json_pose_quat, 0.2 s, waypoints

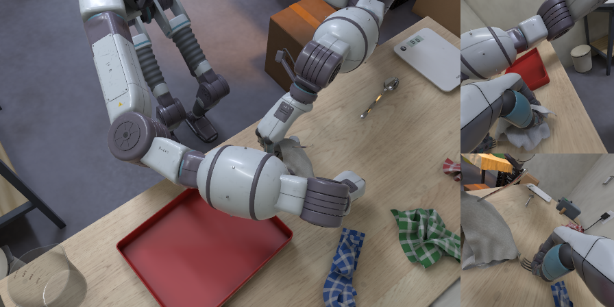R 903 -34 870, 0 1 -100, -4 100 1, 0, tips 20 50 153, 30 59 152, 7 56 149. L 693 -72 903, 1 0 -100, -26 97 0, 0, tips 19 -46 154, 30 -63 155, 5 -59 154. Base. Camera 1069 -467 1790, -41 29 -87, 58 82 0
{"right": {"position": [0.903, -0.034, 0.870], "rotation": [0.002, -0.018, 1.000, 0.003], "gripper": 0.000, "thumb": [0.020, 0.050, 0.153], "index": [0.030, 0.059, 0.152], "middle": [0.007, 0.056, 0.149]}, "left": {"position": [0.693, -0.072, 0.903], "rotation": [0.003, -0.130, 0.991, -0.002], "gripper": 0.000, "thumb": [0.019, -0.046, 0.154], "index": [0.030, -0.063, 0.155], "middle": [0.005, -0.059, 0.154]}, "base": [0.000, 0.000, 0.000]}

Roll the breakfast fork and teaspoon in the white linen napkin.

{"right": {"position": [0.905, -0.037, 0.841], "rotation": [0.001, -0.018, 1.000, 0.001], "thumb": [0.026, 0.084, 0.137], "index": [0.029, 0.043, 0.145], "middle": [0.007, 0.055, 0.150]}, "left": {"position": [0.696, -0.072, 0.906], "rotation": [0.000, -0.130, 0.991, -0.001], "thumb": [0.026, -0.084, 0.137], "index": [0.028, -0.039, 0.143], "middle": [0.007, -0.049, 0.148]}}
